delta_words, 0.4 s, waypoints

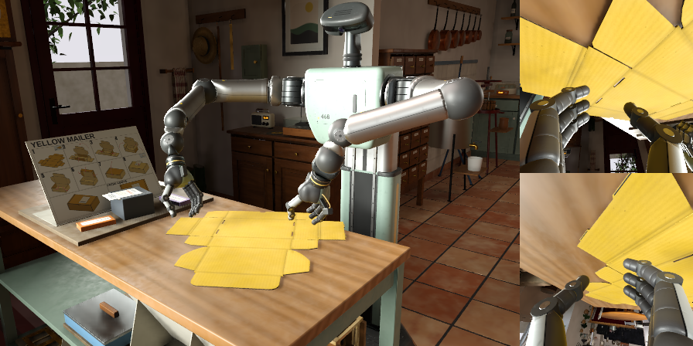R -251 444 1263, 19 84 -50, 81 15 56, 50, tips 0 -35 145, 23 33 146, 0 33 147, -23 33 147. L 117 447 1208, -26 84 47, -93 -10 -34, 50, tips 0 35 145, 23 -33 146, 0 -33 146, -23 -33 146. Base. Camera 510, -1 25 97, 100 3 0

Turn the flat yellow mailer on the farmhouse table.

R right 15 down 5 away 84 tipaway 3 ccw 4 tipright 2 close 1t500500500i500500500m500500500r500500500 L right 15 near 49 tipnear 1 tipleft 2t500500500i500500500m500500500r500500500 B500500500
